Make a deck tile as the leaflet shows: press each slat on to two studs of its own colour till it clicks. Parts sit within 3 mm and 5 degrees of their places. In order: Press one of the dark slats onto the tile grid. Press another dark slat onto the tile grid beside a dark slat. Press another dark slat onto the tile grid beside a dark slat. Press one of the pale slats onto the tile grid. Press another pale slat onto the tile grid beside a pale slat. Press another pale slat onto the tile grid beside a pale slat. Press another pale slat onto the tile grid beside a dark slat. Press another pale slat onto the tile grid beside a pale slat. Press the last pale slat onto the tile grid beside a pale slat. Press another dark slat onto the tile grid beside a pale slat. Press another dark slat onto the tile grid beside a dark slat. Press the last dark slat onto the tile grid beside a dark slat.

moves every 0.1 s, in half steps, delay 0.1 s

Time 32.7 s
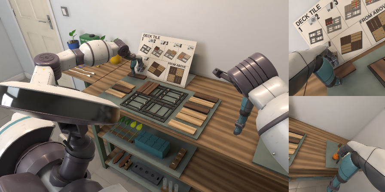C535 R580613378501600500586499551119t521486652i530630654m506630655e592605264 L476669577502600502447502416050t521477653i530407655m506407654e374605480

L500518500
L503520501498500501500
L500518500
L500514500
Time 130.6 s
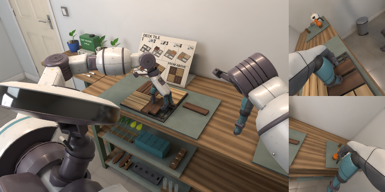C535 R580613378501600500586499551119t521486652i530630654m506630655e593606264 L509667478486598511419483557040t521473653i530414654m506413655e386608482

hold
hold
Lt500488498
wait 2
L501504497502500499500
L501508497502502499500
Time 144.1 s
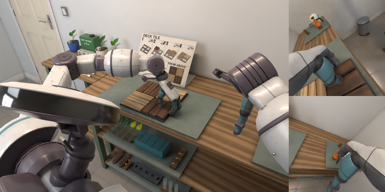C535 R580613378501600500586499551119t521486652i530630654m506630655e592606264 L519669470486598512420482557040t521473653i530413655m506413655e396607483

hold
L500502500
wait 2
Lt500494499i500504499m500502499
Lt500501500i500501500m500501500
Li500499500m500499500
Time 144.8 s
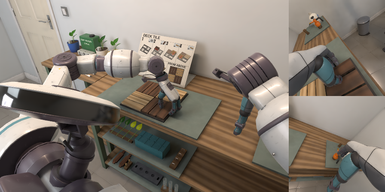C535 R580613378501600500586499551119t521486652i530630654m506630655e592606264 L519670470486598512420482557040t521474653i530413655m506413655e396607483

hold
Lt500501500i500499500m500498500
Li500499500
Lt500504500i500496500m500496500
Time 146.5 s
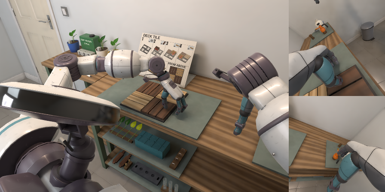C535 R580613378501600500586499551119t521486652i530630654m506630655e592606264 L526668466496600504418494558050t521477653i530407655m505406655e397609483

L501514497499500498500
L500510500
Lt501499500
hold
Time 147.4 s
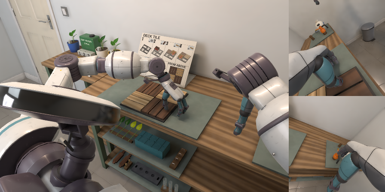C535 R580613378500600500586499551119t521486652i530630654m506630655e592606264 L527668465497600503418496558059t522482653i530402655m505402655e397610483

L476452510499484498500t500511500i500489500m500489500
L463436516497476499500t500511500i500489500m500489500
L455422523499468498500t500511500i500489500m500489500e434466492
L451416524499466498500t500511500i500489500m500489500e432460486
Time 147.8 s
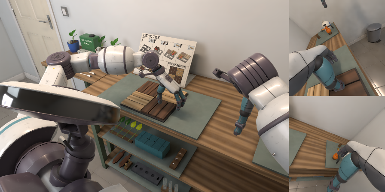C535 R580613378500600500586499551119t521486652i530630654m506630655e592606264 L521657467498600502411497546087t522495653i530388655m505389655e390605482

L449414523499466498500t500511500i500489500m500489500
L447420524500464500500t500511499i499493500m500489499
L447436524500464500500t500509499i500492499m500490500
L449456523497464499500t500506499
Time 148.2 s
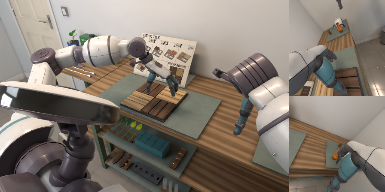C535 R580613378500600500586499551119t521486652i530630654m506630655e592606264 L510640472499600502402498521114t521510653i530375655m505375655e376599479

L449476523497464499500i500496499
L449490525500466500500e444500483
L452498522500468500500e446500482
L457500518500472500500
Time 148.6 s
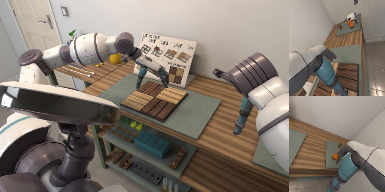C535 R580613378500600500586499551119t521486652i530630654m506630655e592606264 L499635477499600500400499496119t521514652i530370653m505370655e363598476

L471500514500480500500
L482502508500488500500
L493502504
hold
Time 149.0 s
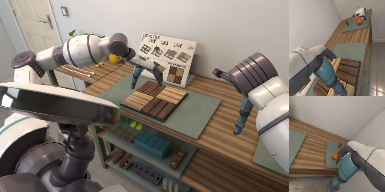C535 R580613378501600500586499551119t521486652i530630654m506630655e592606264 L494635479500600500401500483119t521514652i530370653m505370655e356599473

hold
hold
hold
hold
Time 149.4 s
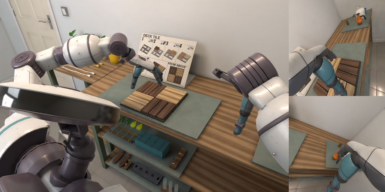C535 R580613378501600500586499551119t521486652i530630654m506630655e592606264 L494635480500600500401500483119t521514652i530370653m505370655e355599473

hold
hold
hold
hold
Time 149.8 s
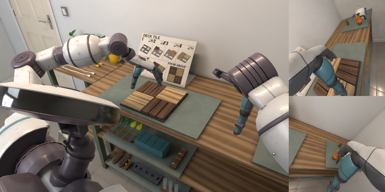C535 R580613378501600500586499551119t521486652i530630654m506630655e592606264 L494635480500600500401500483119t521514652i530370653m505370655e355599473

done
